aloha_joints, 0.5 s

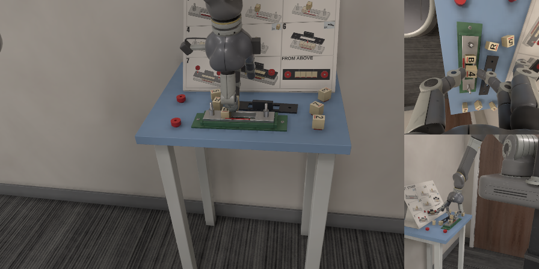R joints 42 58 17 107 -39 13 -14, 550 -218 75, 18 4 -98, 96 20 18, 20, tips 0 -24 175, 30 103 174, 0 20 178, -30 95 176. Torso joints 921. Base. Camera -114 -489 477, 72 40 -57, 42 -90 -11
[0.736, 1.010, 0.299, 1.862, -0.683, 0.235, -0.249, 0.13, 0.000, -0.024, 0.175, 0.030, 0.103, 0.174, 0.000, 0.020, 0.178, -0.030, 0.095, 0.176, 0.921, 0.000, 0.000, 0.000]

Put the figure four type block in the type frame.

[0.696, 1.044, 0.268, 1.835, -0.682, 0.230, -0.231, 0.04, 0.000, -0.013, 0.172, 0.030, 0.108, 0.170, 0.000, 0.002, 0.171, -0.030, 0.095, 0.176, 0.921, 0.000, 0.000, 0.000]
